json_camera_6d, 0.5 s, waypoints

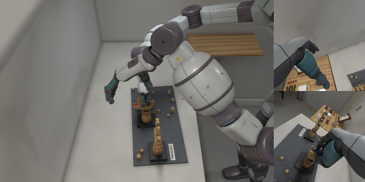R 49 52 1422, 5 72 70, -4 70 -71, 22, tips 21 36 152, 34 78 154, 9 79 154. L -19 9 920, 5 72 69, 99 -13 6, 119, tips 22 14 152, 30 -130 154, 6 -130 154. Base. Camera 1215, -5 -72 -69
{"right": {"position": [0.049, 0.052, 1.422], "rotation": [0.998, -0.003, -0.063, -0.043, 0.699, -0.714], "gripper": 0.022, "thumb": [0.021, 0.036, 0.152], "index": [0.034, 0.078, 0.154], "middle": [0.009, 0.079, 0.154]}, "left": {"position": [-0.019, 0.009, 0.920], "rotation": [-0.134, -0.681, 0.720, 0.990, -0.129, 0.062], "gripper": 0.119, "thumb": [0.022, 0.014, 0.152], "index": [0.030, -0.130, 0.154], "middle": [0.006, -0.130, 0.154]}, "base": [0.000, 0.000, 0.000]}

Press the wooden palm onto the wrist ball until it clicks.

{"right": {"position": [0.049, 0.055, 1.425], "rotation": [0.998, -0.002, -0.061, -0.042, 0.698, -0.715], "gripper": 0.007, "thumb": [0.026, 0.068, 0.141], "index": [0.031, 0.061, 0.148], "middle": [0.008, 0.064, 0.148]}, "left": {"position": [-0.019, 0.009, 0.920], "rotation": [-0.134, -0.681, 0.720, 0.990, -0.129, 0.062], "gripper": 0.119, "thumb": [0.022, 0.014, 0.152], "index": [0.030, -0.130, 0.154], "middle": [0.006, -0.130, 0.154]}, "base": [0.000, 0.000, 0.000]}
